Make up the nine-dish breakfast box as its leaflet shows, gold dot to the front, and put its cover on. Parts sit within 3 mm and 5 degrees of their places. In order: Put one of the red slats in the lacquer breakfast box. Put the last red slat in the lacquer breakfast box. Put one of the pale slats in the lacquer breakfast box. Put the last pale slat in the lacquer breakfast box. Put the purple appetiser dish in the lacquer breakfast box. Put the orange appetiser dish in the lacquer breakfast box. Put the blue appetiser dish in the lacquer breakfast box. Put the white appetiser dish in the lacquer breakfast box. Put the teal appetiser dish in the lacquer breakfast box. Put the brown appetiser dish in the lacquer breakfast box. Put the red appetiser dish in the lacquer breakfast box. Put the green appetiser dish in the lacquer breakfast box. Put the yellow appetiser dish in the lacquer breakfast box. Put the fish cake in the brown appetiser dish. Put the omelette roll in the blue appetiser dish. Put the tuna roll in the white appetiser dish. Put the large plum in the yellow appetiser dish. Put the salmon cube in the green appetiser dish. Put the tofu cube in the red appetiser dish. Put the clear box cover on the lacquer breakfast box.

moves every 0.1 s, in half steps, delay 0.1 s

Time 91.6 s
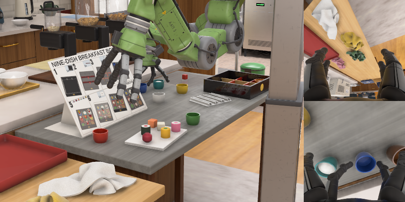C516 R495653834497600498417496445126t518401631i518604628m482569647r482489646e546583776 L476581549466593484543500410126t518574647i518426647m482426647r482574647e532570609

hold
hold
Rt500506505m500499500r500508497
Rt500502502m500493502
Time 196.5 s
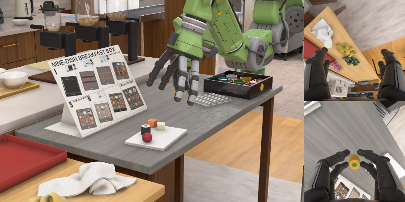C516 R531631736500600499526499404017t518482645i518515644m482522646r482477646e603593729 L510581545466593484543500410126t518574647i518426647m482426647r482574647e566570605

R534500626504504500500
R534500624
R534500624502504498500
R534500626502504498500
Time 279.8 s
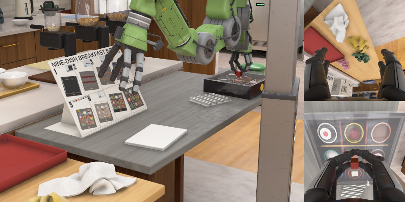C516 R606639845500600500581500442000t518498646i518507646m482516646r482484646e588587771 L477581567466593484543500410126t518574647i518426647m482426647r482574647e532570627

hold
Rm500466481
hold
hold
R500500498
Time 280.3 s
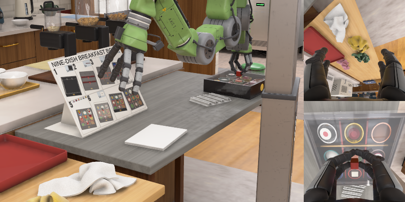C516 R606639845500600500581500442000t518498646i518507646m482516646r482484646e588587771 L477581567466593484543500410126t518574647i518426647m482426647r482574647e532570627

R498496500
R496496500
R498496498
R500498496
R502498494
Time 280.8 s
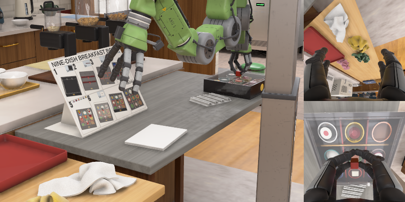C516 R605639845500600500581500442000t518498646i518507646m482516646r482484646e588587771 L477581567466593484543500410126t518574647i518426647m482426647r482574647e532570627

R504498496
R506498498
R506498500
R506498502
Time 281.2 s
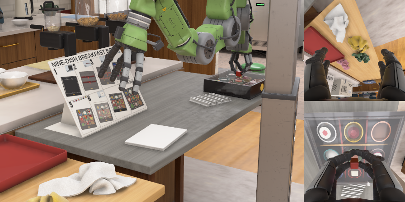C516 R606639844500600500581500442000t518498646i518507646m482515646r482484646e588587770 L477581567466593484543500410126t518574647i518426647m482426647r482574647e532570627

R506500502
R506498504
R502498504
hold
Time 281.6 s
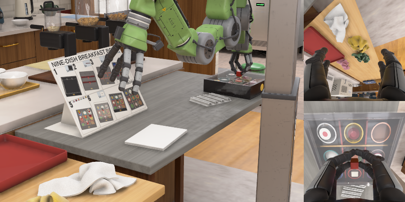C516 R606639845500600500581500441000t518498646i518507646m482516646r482484646e588587771 L477581567466593484543500410126t518574647i518426647m482426647r482574647e532570627

R500498504
R498500504
R498500502
R500498498
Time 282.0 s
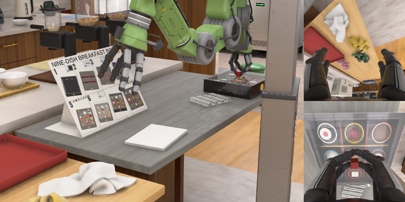C516 R606639845500600500581500442000t518498646i518507646m482516646r482484646e588587771 L477581567466593484543500410126t518574647i518426647m482426647r482574647e532570627

hold
R502498496
R502500498
R502504500
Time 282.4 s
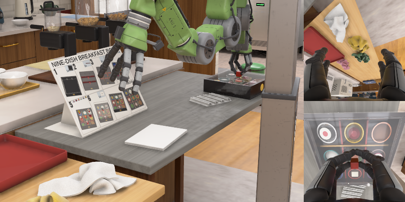C516 R606640845500600500581500442000t518498646i518507646m482516646r482484646e588588771 L477581567466593484543500410126t518574647i518426647m482426647r482574647e532570627

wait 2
Rt500522486i500467478r500534481
Rt500512491i500478486m500475488r500525488
Rt500492499i500500497m500495497r500505497
Rt500481501i500517501m500509501r500491501
